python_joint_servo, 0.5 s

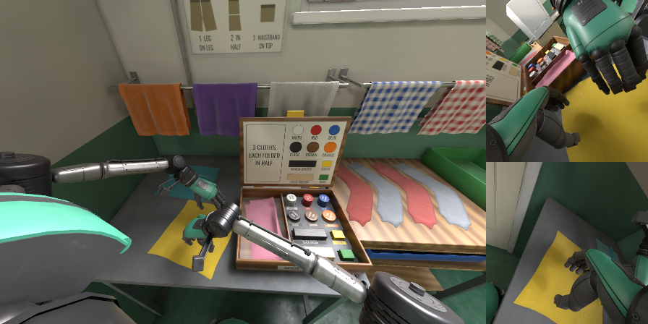R joints 51 -8 -87 80 52 -54 -9, 261 283 55, 2 1 -100, -7 100 1, 59, tips 15 10 125, 21 84 126, 4 84 126, -13 84 122, -28 87 110. L joints 59 77 -84 91 126 -53 -88, 395 340 49, 0 -3 -100, -21 98 -3, 60, tips 15 -10 125, 21 -84 126, 4 -84 125, -12 -85 122, -27 -87 109. Torso joints 324. Base. Head 26 35. Camera 102 38 593, 70 36 -62, 44 -90 -2
right.servo_j([0.899, -0.145, -1.511, 1.405, 0.913, -0.947, -0.153])
right.gripper.move(0.059)
right.move_thumb(0.015, 0.010, 0.125)
right.move_index(0.021, 0.084, 0.126)
right.move_middle(0.004, 0.084, 0.126)
right.move_ring(-0.013, 0.084, 0.122)
right.move_little(-0.028, 0.087, 0.110)
left.servo_j([1.027, 1.352, -1.474, 1.589, 2.207, -0.917, -1.533])
left.gripper.move(0.060)
left.move_thumb(0.015, -0.010, 0.125)
left.move_index(0.021, -0.084, 0.126)
left.move_middle(0.004, -0.084, 0.125)
left.move_ring(-0.012, -0.085, 0.122)
left.move_little(-0.027, -0.087, 0.109)
torso.move(0.324)
base.move(0.000, 0.000, 0.000)
head.move(0.451, 0.619)

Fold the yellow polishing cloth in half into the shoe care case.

right.gripper.move(0.060)
right.move_thumb(0.015, 0.009, 0.125)
right.move_ring(-0.013, 0.085, 0.122)
left.servo_j([1.049, 1.263, -1.465, 1.570, 2.148, -0.931, -1.474])
left.move_thumb(0.015, -0.009, 0.125)
left.move_ring(-0.012, -0.086, 0.122)
base.move(-0.003, 0.011, 0.039)
